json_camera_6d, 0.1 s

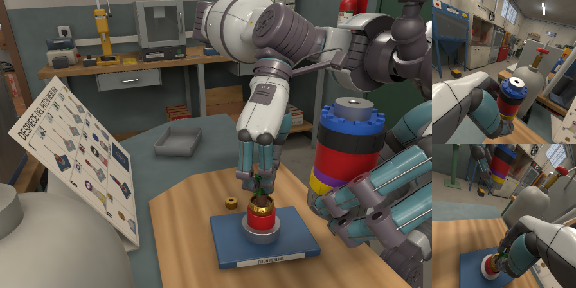R 83 60 542, 4 91 42, -53 38 -76, 14, tips 22 36 153, 34 67 155, 9 72 155. L 129 49 320, -63 50 59, 45 -39 81, 50, tips 22 -22 153, 34 -92 155, 9 -93 154. Camera 427, -4 -91 -41
{"right": {"position": [0.083, 0.060, 0.542], "rotation": [0.848, 0.191, -0.495, -0.529, 0.378, -0.760], "gripper": 0.014, "thumb": [0.022, 0.036, 0.153], "index": [0.034, 0.067, 0.155], "middle": [0.009, 0.072, 0.155]}, "left": {"position": [0.129, 0.049, 0.320], "rotation": [-0.632, -0.775, -0.020, 0.449, -0.387, 0.806], "gripper": 0.050, "thumb": [0.022, -0.022, 0.153], "index": [0.034, -0.092, 0.155], "middle": [0.009, -0.093, 0.154]}}

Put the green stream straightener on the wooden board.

{"right": {"position": [0.081, 0.032, 0.530], "rotation": [0.843, 0.194, -0.502, -0.536, 0.377, -0.755], "gripper": 0.000, "thumb": [0.022, 0.045, 0.151], "index": [0.033, 0.063, 0.152], "middle": [0.009, 0.067, 0.153]}, "left": {"position": [0.130, 0.048, 0.319], "rotation": [-0.632, -0.775, -0.020, 0.449, -0.386, 0.806], "gripper": 0.035, "thumb": [0.026, -0.052, 0.146], "index": [0.032, -0.075, 0.151], "middle": [0.008, -0.079, 0.150]}}
